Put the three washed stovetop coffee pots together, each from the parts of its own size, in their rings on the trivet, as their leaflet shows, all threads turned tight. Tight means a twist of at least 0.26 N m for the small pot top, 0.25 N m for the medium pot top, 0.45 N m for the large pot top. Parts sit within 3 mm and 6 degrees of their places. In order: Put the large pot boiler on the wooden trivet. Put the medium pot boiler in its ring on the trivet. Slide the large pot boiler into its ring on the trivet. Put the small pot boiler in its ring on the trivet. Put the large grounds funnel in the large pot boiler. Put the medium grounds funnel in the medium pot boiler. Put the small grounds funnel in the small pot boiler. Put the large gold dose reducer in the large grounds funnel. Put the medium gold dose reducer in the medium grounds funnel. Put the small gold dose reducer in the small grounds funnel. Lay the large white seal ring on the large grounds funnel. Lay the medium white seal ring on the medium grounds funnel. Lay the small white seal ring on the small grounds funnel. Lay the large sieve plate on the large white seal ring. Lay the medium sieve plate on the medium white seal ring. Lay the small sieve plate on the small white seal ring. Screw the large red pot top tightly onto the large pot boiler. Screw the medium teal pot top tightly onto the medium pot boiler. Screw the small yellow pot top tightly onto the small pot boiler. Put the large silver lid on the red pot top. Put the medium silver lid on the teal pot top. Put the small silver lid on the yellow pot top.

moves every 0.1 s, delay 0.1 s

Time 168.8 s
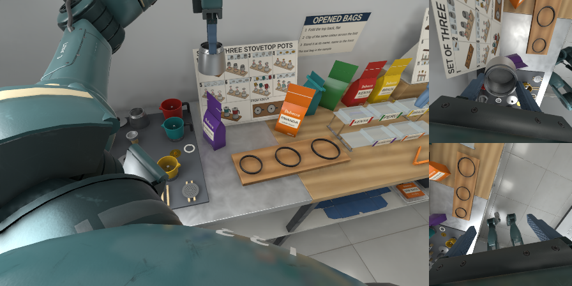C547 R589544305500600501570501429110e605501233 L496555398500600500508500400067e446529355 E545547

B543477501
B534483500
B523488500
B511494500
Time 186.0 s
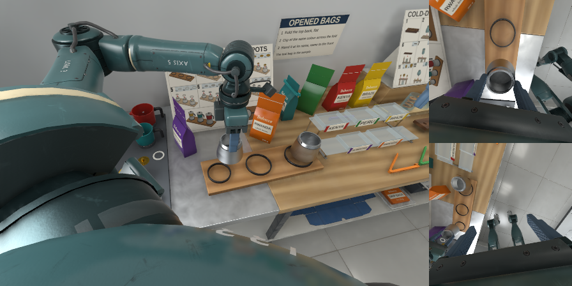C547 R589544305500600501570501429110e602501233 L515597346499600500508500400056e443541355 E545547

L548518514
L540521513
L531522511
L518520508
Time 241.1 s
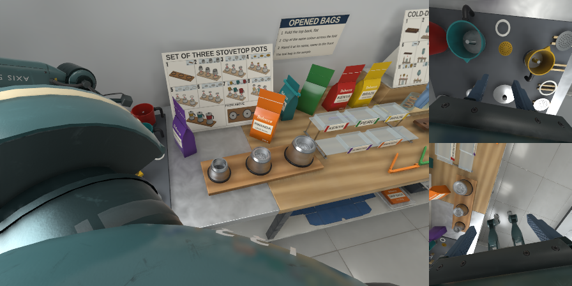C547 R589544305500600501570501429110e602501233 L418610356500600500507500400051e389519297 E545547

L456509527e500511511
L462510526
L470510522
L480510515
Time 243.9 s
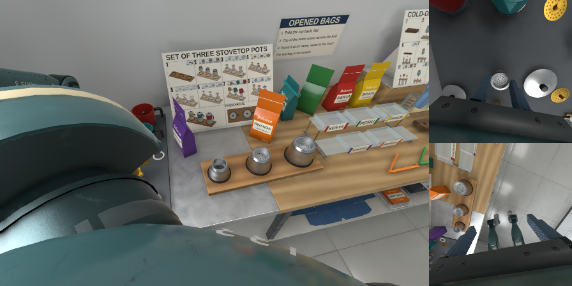C547 R589544305500600501570501429110e602501233 L396624370500600500507500400040e391528308 E545547

L501480500e497496490
L503468498e496492484
L507460496e497488483
L518460491e498485483
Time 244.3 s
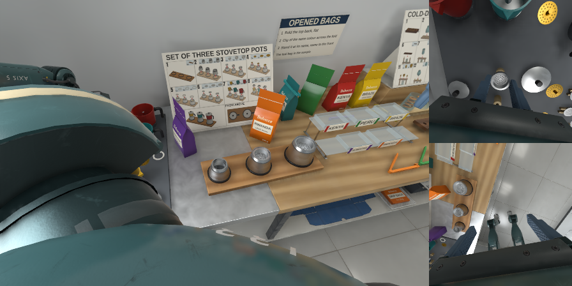C547 R589544305500600501570501429110e602501233 L397616370500600500507500400040e390526304 E545547

L530466485e499485484
L538473481e499487484
L542479481
L546483481
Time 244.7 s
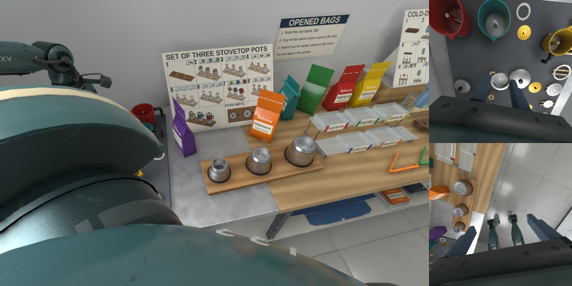C547 R589544305500600501570501429110e602501233 L408601364499600500507500400040e389519297 E545547

L547487481
L548489482
L549491483e501502509
L550493484
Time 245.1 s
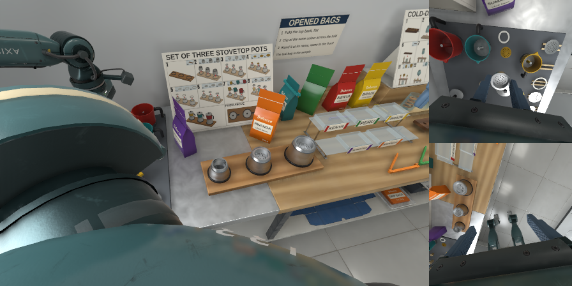C547 R589544305500600501570501429110e602501233 L430594355499600500507500400040e390516297 E545547

L551495485
L551497486
L551498487
L551500488
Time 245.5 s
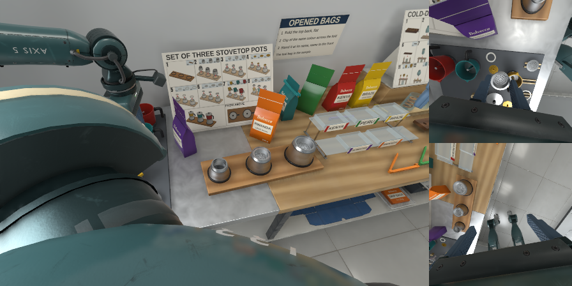C547 R589544305500600501570501429110e602501233 L452592349499600500507500400040e393519310 E545547

L551502489499500499500
L551503491
L551505492
L551509493
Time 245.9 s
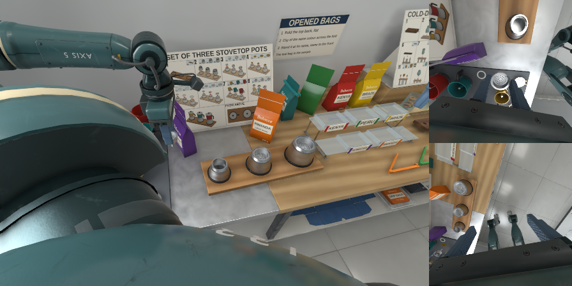C547 R589544305500600501570501429110e602501233 L473593345499600500507500400040e403531330 E545547

L550512494
L548517496
L544523497e543534527
L532528498
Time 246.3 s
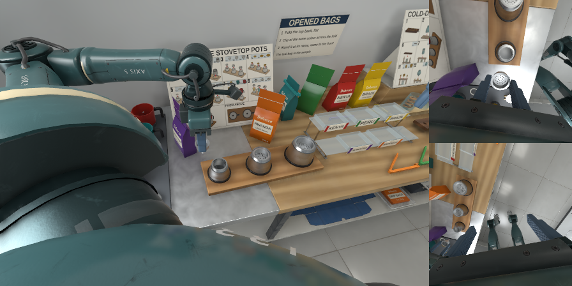C547 R589544305500600501570501429110e602501233 L492598343499600500507500400040e417545343 E545547

L520529499
L508525499
L502517500
L500509500
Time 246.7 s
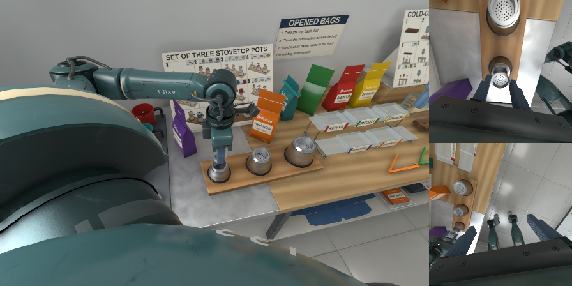C547 R589544305500600501570501429110e602501233 L502610342499600500507500400040e427554347 E545547

hold
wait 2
L500500500
L500503501
L500505501
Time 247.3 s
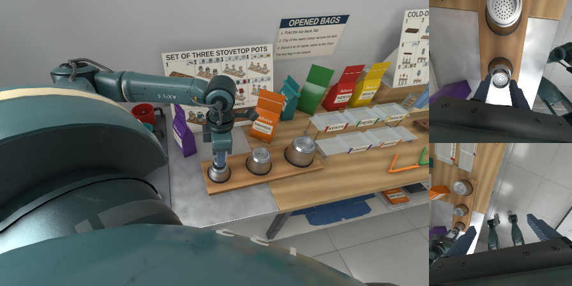C547 R589544305500600501570501429110e602501233 L502612342499600500507500400040e427555347 E545547

L500505500
L500505500
L500505500
L500505500
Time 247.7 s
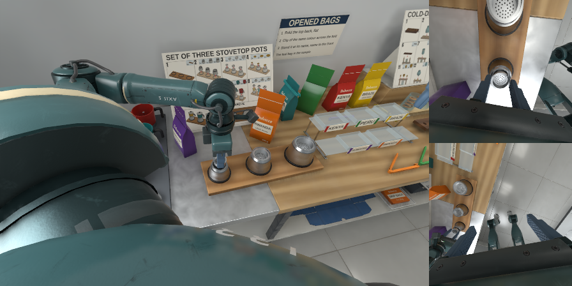C547 R589544305500600501570501429110e602501233 L502614343499600500507500400040e427555347 E545547

L500505500
L500505500
L500505500
L500505500
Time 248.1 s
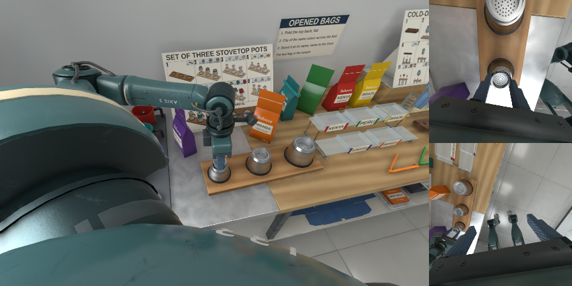C547 R589544305500600501570501429110e602501233 L502616343499600500507500400040e427556347 E545547

L500504500
L500500500500500500510
L500500500500500500507
hold
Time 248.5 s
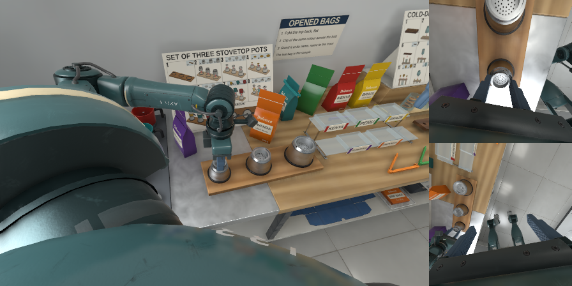C547 R589544305500600501570501429110e602501233 L502617343499600500507500400042e427556347 E545547

hold
hold
hold
L499490500500500500487
L496480500
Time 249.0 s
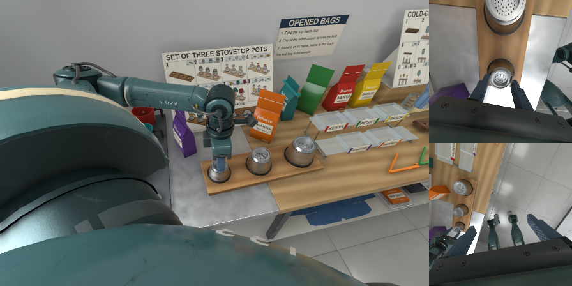C547 R589544305500600501570501429110e602501233 L502617343500600500507501400047e427556347 E545547

L487471499500501500500
L475466499499502500489
L464467501499503500500
L457472504500504500500
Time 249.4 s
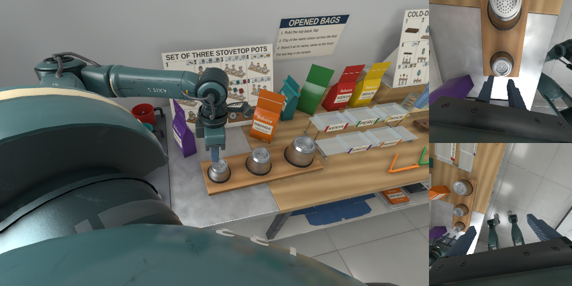C547 R589544305500600501570501429110e602501233 L494604342500600500505500400023e417545342 E545547

L454477509500504500500
L452481515500505500500
L453485521500505500500
L456488525500504500500e478475465
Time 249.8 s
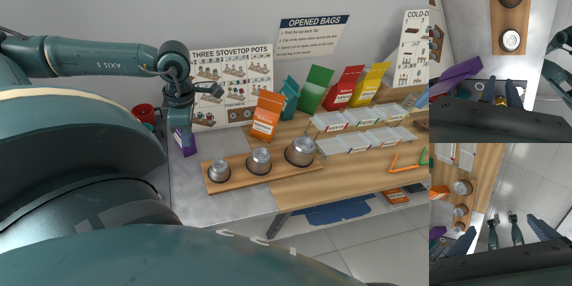C547 R589544305500600501570501429110e602501233 L477595346500600500499500400023e404532330 E545547

L462493527500504501500
L470498525500504501500
L480503519
L488506512500501500500
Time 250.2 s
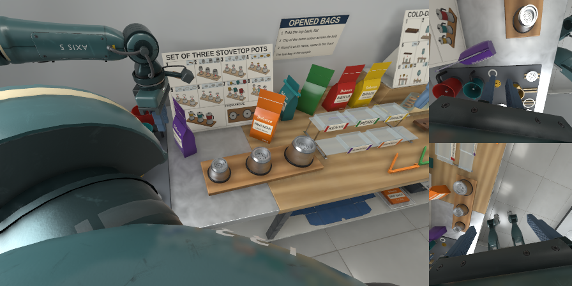C547 R589544305500600501570501429110e602501233 L460592358500600500493500400023e397523319 E545547

L494505506
hold
hold
hold
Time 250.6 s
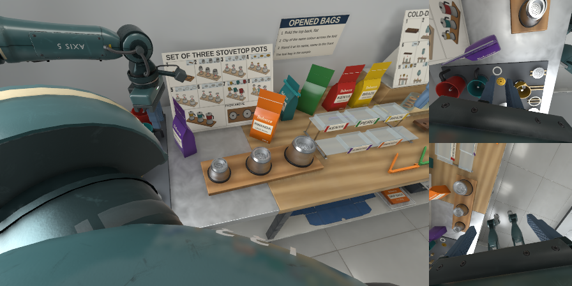C547 R589544305500600501570501429110e602501233 L457593360500600499492499400023e397523318 E545547

B501498504
B503493517
B506487535
B509481551
B510477560
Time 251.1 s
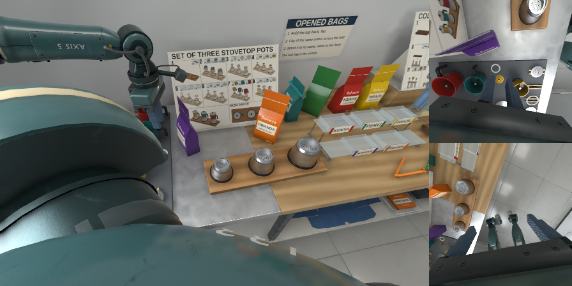C547 R589544305500600501570501429110e602501233 L457594360500600499492499400023e397523318 E545547

B511476563
B511477560
B509481550
B506487535
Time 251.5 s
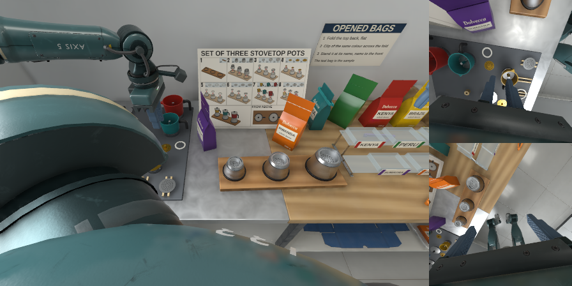C547 R589544305500600501570501429110e602501233 L457593360500600500492500400023e397523318 E545547

B502494517
hold
hold
hold
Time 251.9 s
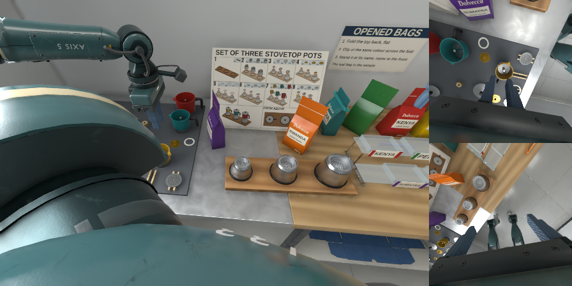C547 R589544305500600500570501429110e602501233 L457593360500600500492500400023e397523318 E545547

hold
hold
L493495500
L485492500
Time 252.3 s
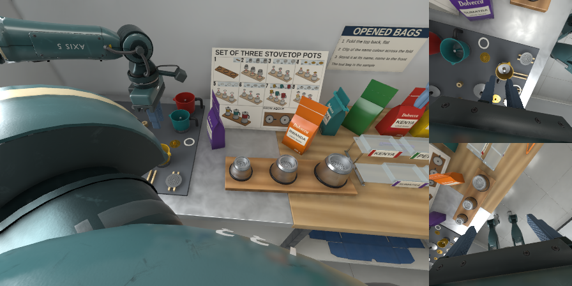C547 R589544305500600501570501429110e602501233 L457593360500600499492499400023e397523318 E545547

L471499499
L460510499
L454519499
L453524499
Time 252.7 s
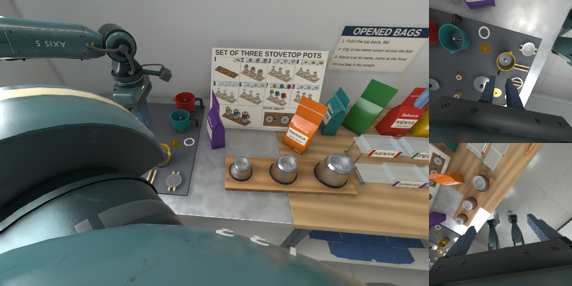C547 R589544305500600501570501429110e602501233 L446594359500600499492499400023e394518310 E545547

L453527499501500501500
L455529499e496499487
L458532499e496504492
L460533499e497506497
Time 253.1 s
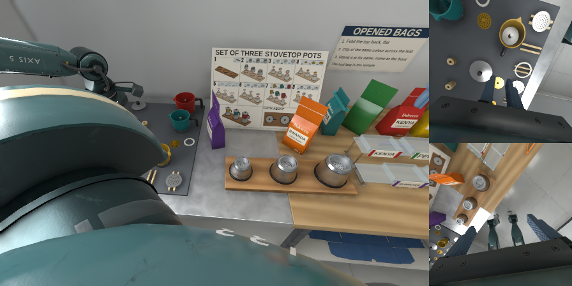C547 R589544305500600501570501429110e602501233 L426605359500600500492500400023e392516302 E545547

L467532499e498507501
L475529500
L484523500
L492516500
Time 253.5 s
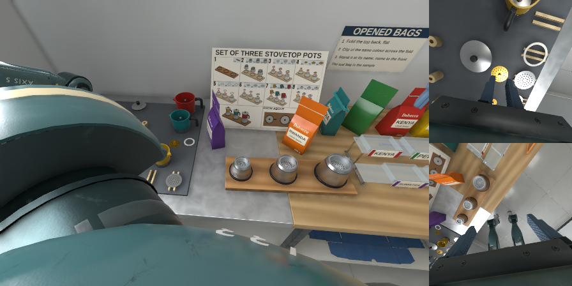C547 R589544305500600501570501429110e602501233 L412619358500600500492500400023e391519302 E545547

L498508500
L499503500
hold
hold
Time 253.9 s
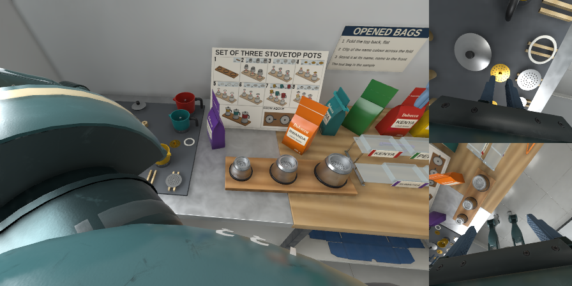C547 R589544305500600501570501429110e602501233 L410623358500600500492500400023e391520304 E545547

L501509500
L502517500
L502518501
L501513501
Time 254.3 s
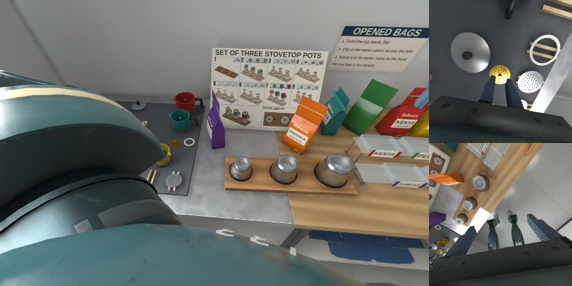C547 R589544305500600501570501429110e602501233 L410627358500600500492500400023e391521306 E545547

L500507500
hold
hold
L500500500500500500477
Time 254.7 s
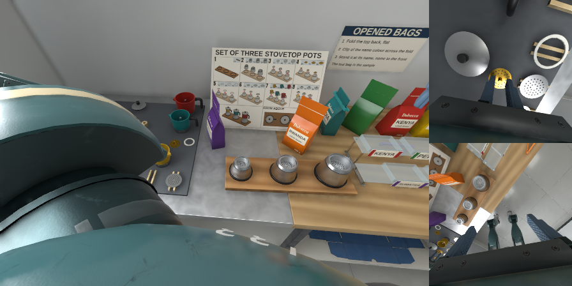C547 R589544305500600501570501429110e602501233 L410630358500600500493500400023e392523309 E545547

hold
hold
hold
hold
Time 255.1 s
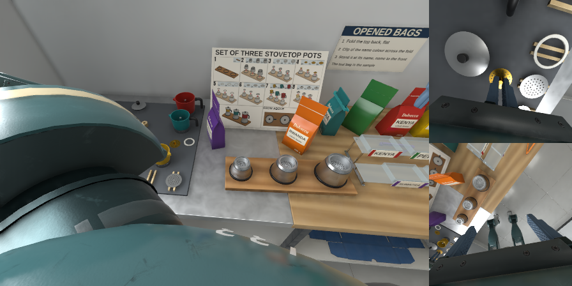C547 R589544305500600501570501429110e602501233 L410630358500600500493500400008e392522309 E545547

hold
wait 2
L501490500
L504479500
L514469500e497491486
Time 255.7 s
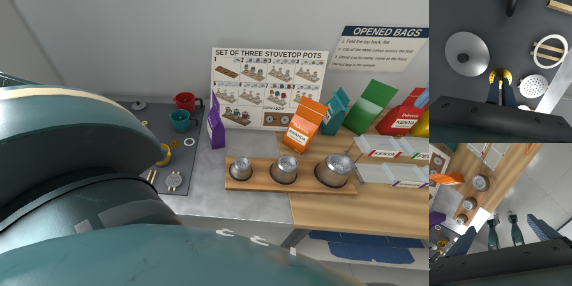C547 R589544305500600501570501429110e602501232 L411629358500600500492500400007e392522308 E545547

L526464500e498491488
L538467501e501494498
L547473501e503498507
L552479501e504504514
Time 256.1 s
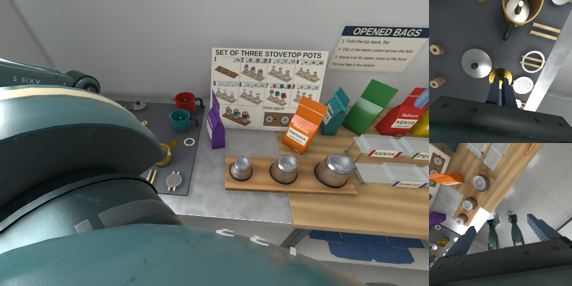C547 R589544305500600501570501429110e602501233 L421615359500600500493500400007e391518304 E545547

L553483500
L554486499
L554488499
L555490498500500499500
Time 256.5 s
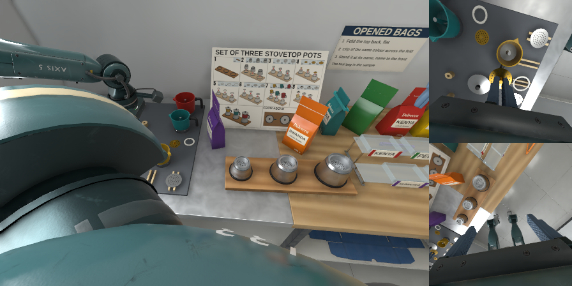C547 R589544305500600501570501429110e602501233 L446606359499600500492500400007e395522315 E545547

L555491498
L555492498
L556493497
L556494496
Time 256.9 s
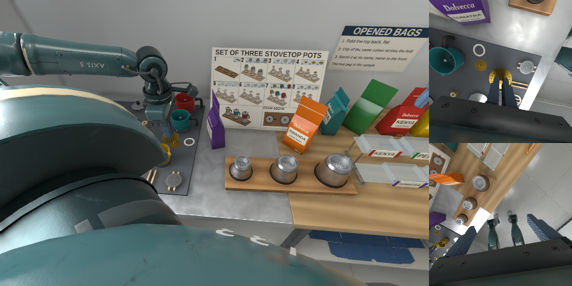C547 R589544305500600501570501429110e602501233 L466603358499600500492500400007e401530327 E545547

L555495496
L555496496
L556497495499500500500e549527532
L556497494e550524527
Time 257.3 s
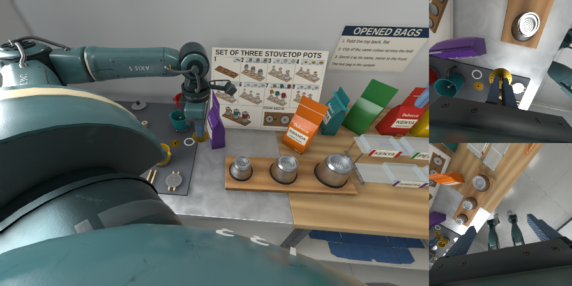C547 R589544305500600501570501429110e602501233 L490601357499600500492500400007e417544343 E545547

L555497494e552521522
L555499493e554517518
L555499493e555515513
L555499493e556511509
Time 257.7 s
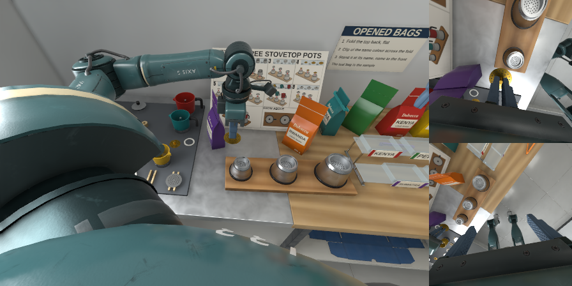C547 R589544305500600501570501429110e602501233 L514600354499600500492500400007e440553353 E545547

L555500492
L554501492
L554501491
L554502491
